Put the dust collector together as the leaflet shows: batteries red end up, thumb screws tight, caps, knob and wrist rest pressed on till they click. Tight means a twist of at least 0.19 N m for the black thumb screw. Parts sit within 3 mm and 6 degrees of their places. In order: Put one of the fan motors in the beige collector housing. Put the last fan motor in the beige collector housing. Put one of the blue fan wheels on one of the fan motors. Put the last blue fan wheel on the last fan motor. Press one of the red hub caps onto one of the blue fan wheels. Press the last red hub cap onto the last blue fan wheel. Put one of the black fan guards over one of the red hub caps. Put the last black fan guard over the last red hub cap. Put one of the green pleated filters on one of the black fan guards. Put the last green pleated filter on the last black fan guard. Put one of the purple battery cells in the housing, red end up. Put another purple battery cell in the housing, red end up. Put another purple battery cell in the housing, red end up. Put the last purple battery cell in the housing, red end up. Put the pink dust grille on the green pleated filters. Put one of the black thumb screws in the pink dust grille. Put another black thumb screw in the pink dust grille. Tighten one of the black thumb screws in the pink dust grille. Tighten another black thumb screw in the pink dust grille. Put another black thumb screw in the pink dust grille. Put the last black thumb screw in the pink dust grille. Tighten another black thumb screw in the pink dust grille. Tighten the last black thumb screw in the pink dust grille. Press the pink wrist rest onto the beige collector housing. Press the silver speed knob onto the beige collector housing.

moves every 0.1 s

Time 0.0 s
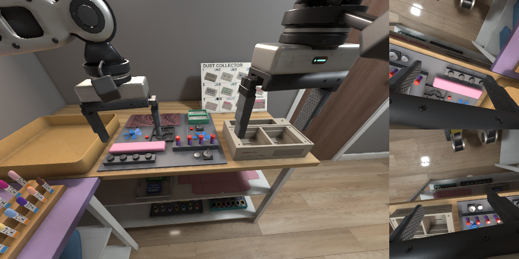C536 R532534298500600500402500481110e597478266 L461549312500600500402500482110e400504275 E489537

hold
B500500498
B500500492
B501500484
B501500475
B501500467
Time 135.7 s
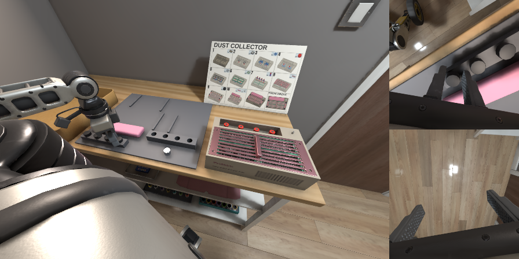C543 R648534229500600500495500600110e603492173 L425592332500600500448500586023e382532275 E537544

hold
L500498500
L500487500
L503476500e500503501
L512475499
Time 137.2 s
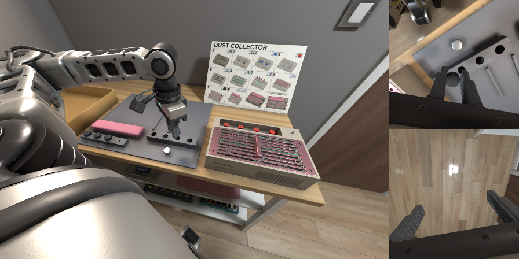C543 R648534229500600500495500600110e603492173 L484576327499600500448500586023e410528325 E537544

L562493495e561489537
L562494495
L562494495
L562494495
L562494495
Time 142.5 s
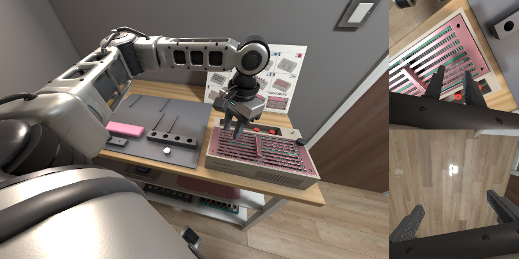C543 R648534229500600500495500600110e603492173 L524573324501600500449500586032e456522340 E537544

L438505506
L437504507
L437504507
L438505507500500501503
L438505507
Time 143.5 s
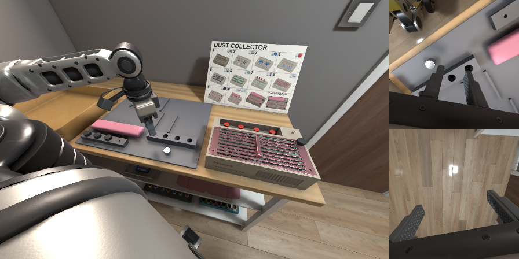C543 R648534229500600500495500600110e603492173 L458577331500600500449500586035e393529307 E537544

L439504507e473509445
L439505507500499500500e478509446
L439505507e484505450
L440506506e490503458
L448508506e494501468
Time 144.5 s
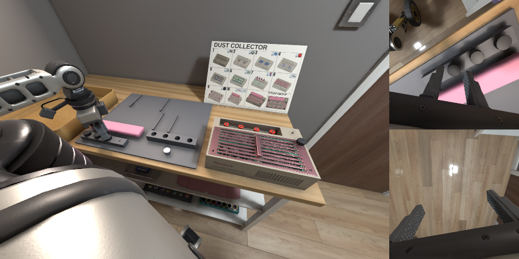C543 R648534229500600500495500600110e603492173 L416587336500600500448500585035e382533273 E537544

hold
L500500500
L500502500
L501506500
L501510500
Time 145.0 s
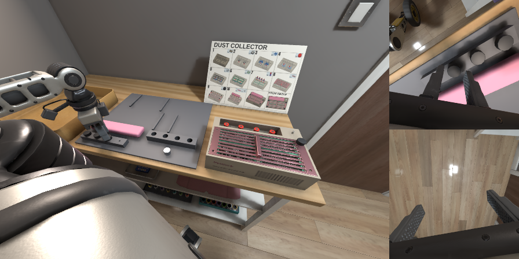C543 R648534229500600500495500600110e603492173 L416589336500600500448500585035e381533273 E537544

L501511500
L500508500500500500494
L500504500
hold
hold
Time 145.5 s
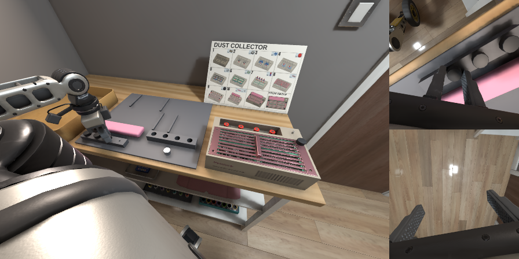C543 R648534229500600500495500600110e603492173 L416592336500600500448500585029e381533273 E537544

L500500500500500500484
hold
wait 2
L500496500
L500485500
L504476499500499500500e500500501
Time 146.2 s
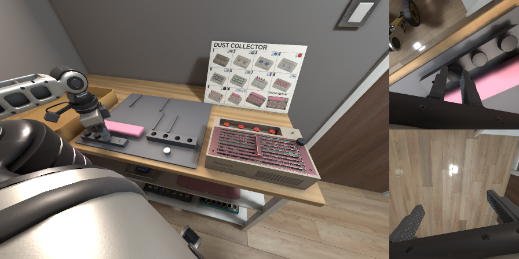C543 R648534229500600500495500600110e603492173 L416589336500600500448500585023e381533273 E537544

L513475498500494500500e501501507
L525478498500488500500e501501513
L541483496500482500500e504500525
L552487494500477500500
L558489493499474500500
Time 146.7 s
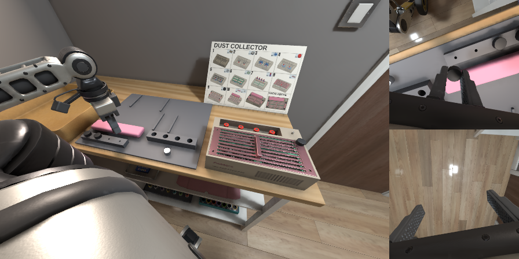C543 R648534229500600500495500600110e603492173 L433579334500600501429499570023e383533283 E537544

L559489493499473499500
L559490493500473499500
L559490491500473499500
L559491489500473499500
L559493487500472499500
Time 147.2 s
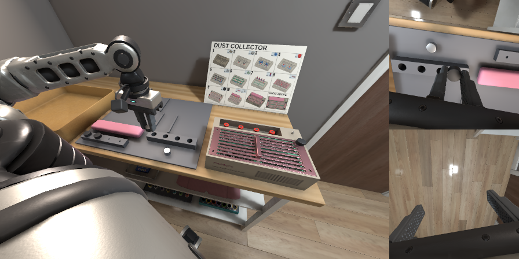C543 R648535229500600500495500600110e603492173 L464573330500600500404499528023e395529310 E537544

L558495485500472499500
L558496482500472499500
L557497480499472499500e558490540
L556498479499472500500e561487534
L555499478500473500500
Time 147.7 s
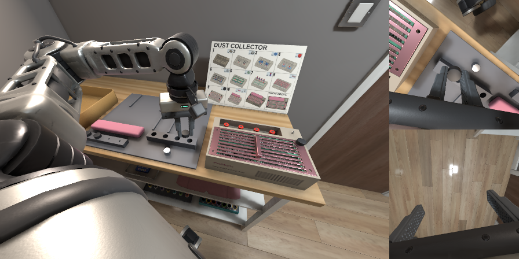C543 R648534229500600500495500600110e603492173 L494571320499600500402499478023e424524334 E537544

L550500479500475499500
L540500483500480499500
L527500488500486499500
L513500494
hold
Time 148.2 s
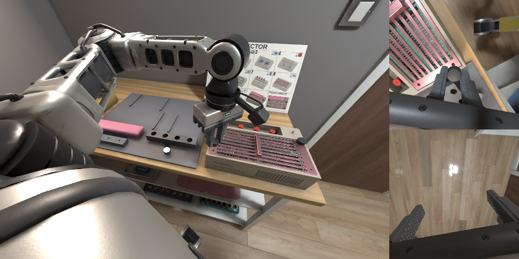C543 R648534229500600500495500600110e603492173 L512570312500600500414500450023e446520340 E537544

L500500501
hold
hold
R500500498500501500500
R501500496
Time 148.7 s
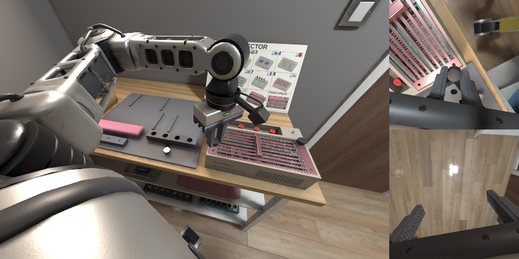C543 R648534228500600500496500600110e603492173 L512570312500600500414500450023e446521340 E537544

R502500492500502500500
R503501489501503500500e498500492
R503502486501504500500e497501489
R503502483501505500500e497504487
R503504480501505501500e497508485
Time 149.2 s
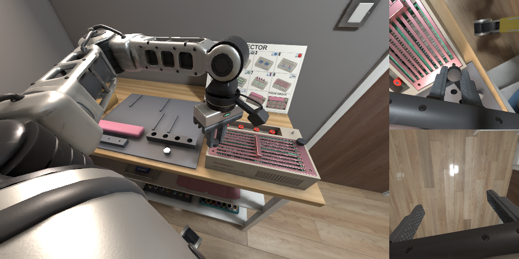C543 R649535221500600502503498600110e602494168 L512571312500600500414500450023e446521340 E537544

R504506478502506501500e497510484
R503508477502506502500e496511483
R502510477502507502500e497513483 L500500500
R501512478502506502500e497516483
R500515480502506503500e498518484
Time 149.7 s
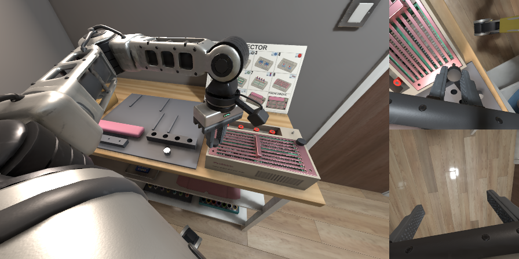C543 R651540209497600507514494599110e600501159 L512571312500600500414500450023e446521340 E537544

R499518483503505504500e499520486
R498520487503504505500e500522488
R497522491503503505500e501524490
R496523496502503505500e501524492
R494524501502501505500e504526496
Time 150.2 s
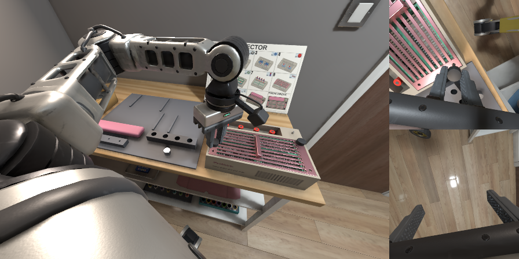C543 R649551204489599513522490597110e601513153 L512571312500600500414500450023e446521340 E537544

R493524507502499505500e505527499
R493522513503498504500e507527502
R493520518502497503500e509523507
R493516523501496503500e510521511
R492514525501494502500e511520514
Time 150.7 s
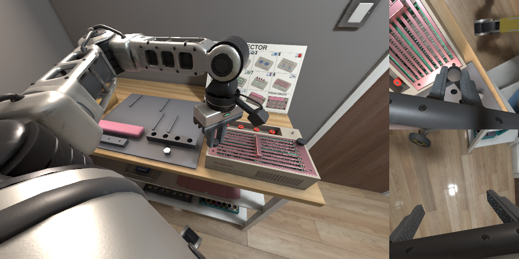C543 R645562213481597515517488598110e605526155 L512571312500600500414500450023e446521340 E537544

R492510528501493501500e512518516
R491507531500492500500e512512519 Le500498499
R490503535500490499500e512507522 Le500499499
R489500537500488498500e513504522
R487496536500487497500e512502524
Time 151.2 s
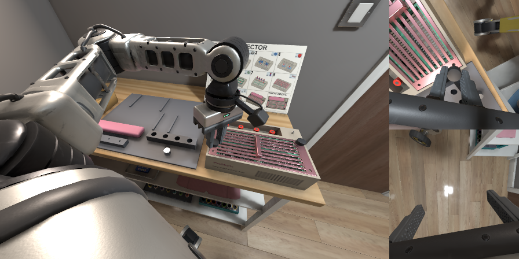C543 R640564230480597512499488599110e611532166 L512571312500600500414500450023e446521340 E537544

R486494534500487496500e511498523
R486492532500487496500e510495523
R487490530499487495500e508492522
R488490527499488494500e507490521 Le501502500
R489490523499490494500e505489519
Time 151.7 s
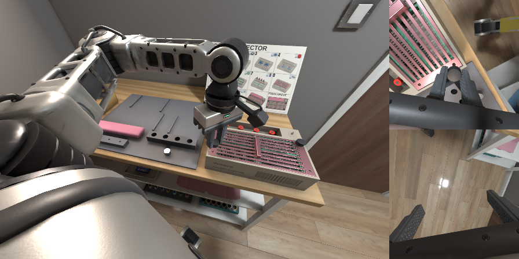C543 R633560246487599506475491596110e616529178 L512571312500600500414500450023e446521340 E537544

R490489519498491494500e503488516
R492488516498492495500e503486516
R493489514498493495500e502488514
R494491511498494495500e501490510
R495493508499495495500e501492509
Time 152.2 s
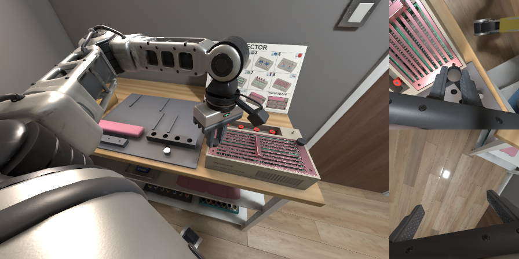C543 R629554254497600501462498592110e617522186 L512571312500600500414500450023e446521340 E537544

R496494506499496496500e500492505
R498495505499497498500
R499497503499498499500
hold
R499499500
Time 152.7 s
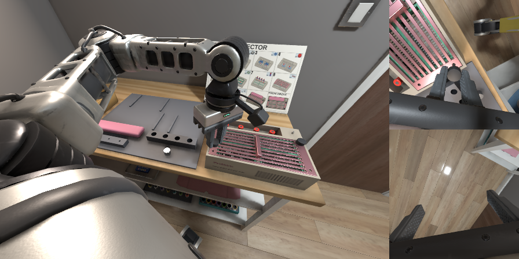C543 R628553256500600500458500591110e617520188 L512571312500600500414500450023e446521340 E537544

hold
hold
R499501502500499500494
R493504510500496500500
R485507522500492500484
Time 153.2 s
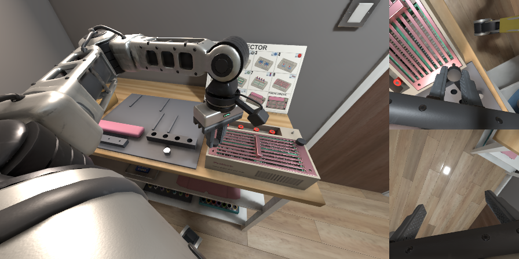C543 R626553259500600500455500589092e617520190 L512571312500600500414500450023e446521340 E537544

R475510535500486500500
R468512544501482500487
R464514549501481500500
R464514550501480500487e495497548
R464515550500480500500
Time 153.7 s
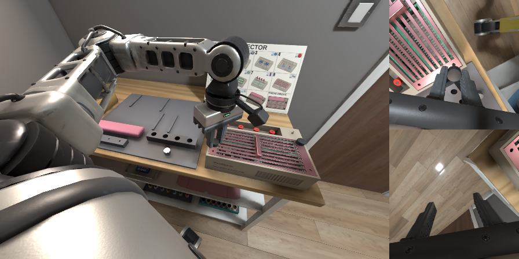C543 R609560283500600500428500569066e617520210 L512571312500600500414500450023e446521340 E537544

R463514550500480500487
R463515550500479500500
R464514551501479500488
R464514550501480500500
R466513547501481500494
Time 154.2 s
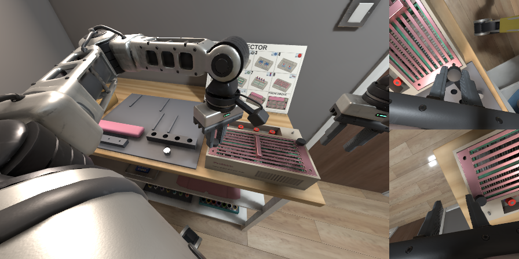C543 R589568309500600500407500538035e607522237 L512571312500600500414500450023e446521340 E537544

R472511538501485500500
R480508527501489500500
R491504515
hold
R501500500500500500500
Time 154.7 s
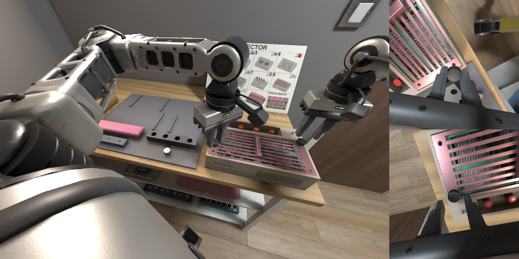C543 R582571319500600500403500525035e598523249 L512571312500600500414500450023e446521340 E537544

hold
hold
R500504500500489500500 L500503500500489500500
R500509500500480500500 L500507500500479500500
R500512500500480500500 L500508500500477500500
R501512500500485500500 L500507500500481500500
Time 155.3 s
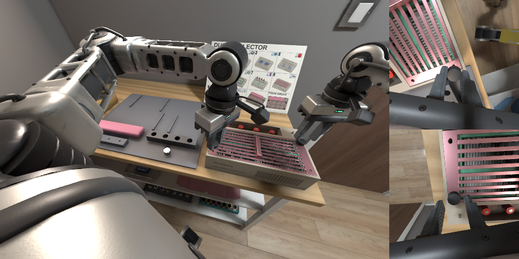C543 R582574319500600500400500504035e598525249 L512573312500600500427500431023e446522340 E537544

R501512500500492500500 L500507500500489500500
R500512500 L500509500
R499508500 L500511500
L500511500
R500500500
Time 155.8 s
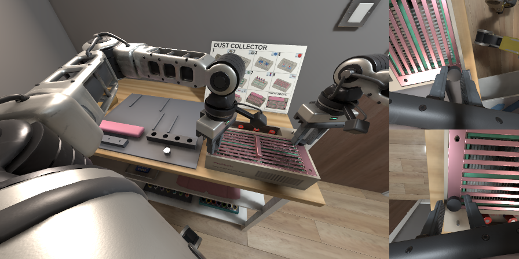C543 R582579319500600500400500497035e599527249 L512578312500600500434500424023e446524340 E537544

L500503500
hold
hold
R500500500500523500482 L500500500500523500500
R500500500500546500500 L501500500500546500500
R500500500500555500500 L501500500500556500500e501499500
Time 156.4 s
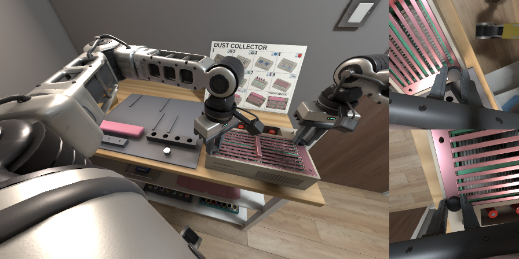C543 R582579319500600500404500529023e599527249 L512579312500600500414500449023e446525340 E537544

R500500500500556499500 L500500500500557500500
R501500500500557499492 L500500500500557500500
R501500500500557500500 L500500500500557500500
R501500499500557500500 L500500500500557500500
R501500499500557499500 L500500500500557500500e499499500
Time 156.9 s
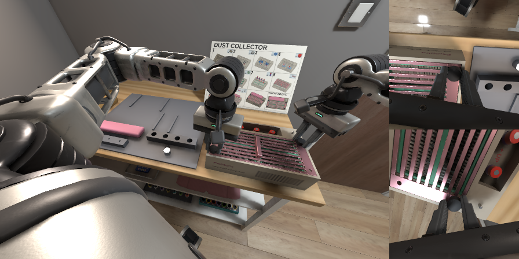C543 R582579319500600500476500597023e599527249 L512579312500600500413500549023e446526340 E537544

R501500499500557499500 L500500500500556500500
R501500499500557500500 L500500500500556500500
R501500499500556500500 L500500500500557500500
R501500498499556500500 L500500500500557500500
R501500498499557500500 L500500500500557500500e500500500
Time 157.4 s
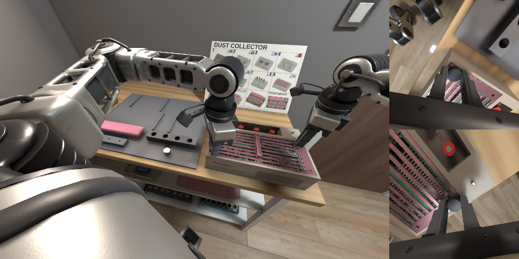C543 R582579319500600500571500571023e599527249 L512579312500600500497500600023e446527340 E537544

R501500498499557499500 L500500500500557500500
R501500498499557500500 L500500500500557500500
R500500498499557500500 L500500500500557500500
R500500498499557500500 L500500500500557500500e499499500
R500500498499557500500e500495499 L500500500500557500500
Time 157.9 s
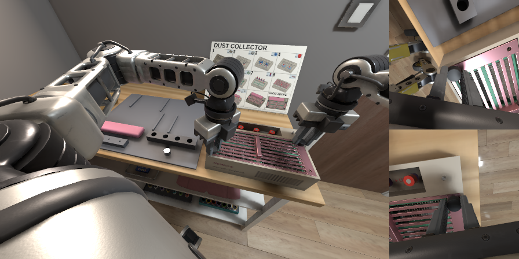C543 R582579320500600500597500475023e599527249 L512579312500600500585500553023e446527340 E537544

R500500498499557500500 L500500500500557500500
R500500498499556500500 L500500500500557500500
R499500498499556500500 L500500500500556500500
R499500498499557500500 L500500500500556500500e500499500
R499500498500557500500 L500500500500557500500
